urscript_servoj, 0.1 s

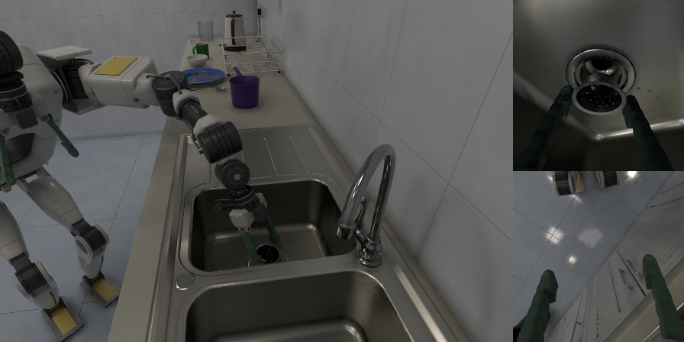R joints 170 2 -90 98 -84 44 -171, 455 18 981, -9 1 -100, 0 100 1, 124. L joints 132 18 -105 45 -61 -2 124, 894 304 710, 41 3 -91, -9 100 0, 73. Torso joints 205. Camera 1213 -142 1356, -51 65 -57, 79 61 -2
servoj([2.9607, 0.0280, -1.5698, 1.7072, -1.4590, 0.7650, -2.9852]) # right
rq_move(0) # right
servoj([2.3034, 0.3226, -1.8272, 0.7829, -1.0560, -0.0383, 2.1580]) # left
rq_move(104) # left
set_torso([0.205])

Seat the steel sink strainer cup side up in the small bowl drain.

servoj([2.2701, 0.3173, -1.8259, 0.7686, -1.0254, -0.0519, 2.1502]) # left
rq_move(114) # left
